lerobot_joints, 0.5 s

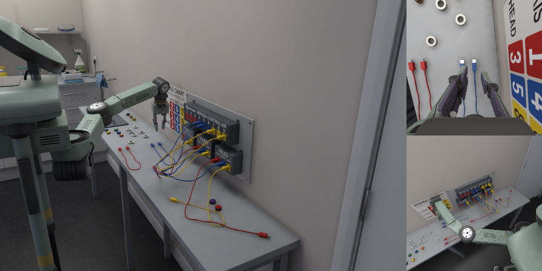R joints -73 102 83 54 99 97 112, 694 523 118, 1 25 -97, 100 -5 0, 28. Torso joints 597. Base. Camera 212 -1123 678, 39 86 -34, 91 -41 1
{"j1.pos": -72.5, "j2.pos": 101.7, "j3.pos": 82.7, "j4.pos": 54.2, "j5.pos": 98.5, "j6.pos": 97.3, "j7.pos": 112.2, "grip.pos": 23, "t1.pos": 597.2, "forward.pos": 0.0, "left.pos": 0.0, "turn_left.pos": 0.0}

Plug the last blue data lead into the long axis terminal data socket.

{"j1.pos": -72.9, "j2.pos": 100.6, "j3.pos": 83.3, "j4.pos": 55.5, "j5.pos": 99.1, "j6.pos": 96.4, "j7.pos": 110.2, "grip.pos": 23, "t1.pos": 597.2, "forward.pos": 0.1, "left.pos": 0.0, "turn_left.pos": 0.0}
